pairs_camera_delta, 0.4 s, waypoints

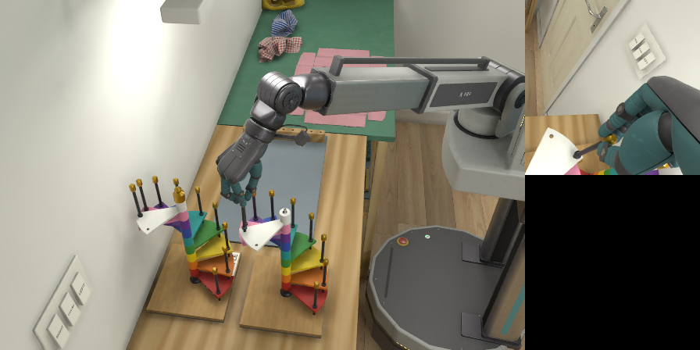R -40 47 1090, 2 75 66, -78 43 -46, 4, tips 15 37 122, 24 54 121, 7 58 123, -8 29 64, -17 31 56. Base. Camera 1966, -4 -74 -67

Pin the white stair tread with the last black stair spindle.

position x=+1 y=+5 z=+3 grip=-4 thumb thumb_x=+1 thumb_y=+10 thumb_z=-3 index index_x=-1 index_y=-3 index_z=-1 middle middle_x=-1 middle_y=-9 middle_z=-4 ring ring_x=-1 ring_y=+0 ring_z=-1 little little_x=+1 little_y=+0 little_z=+1 | base forward=+0 left=+0 turn_left=+0.0
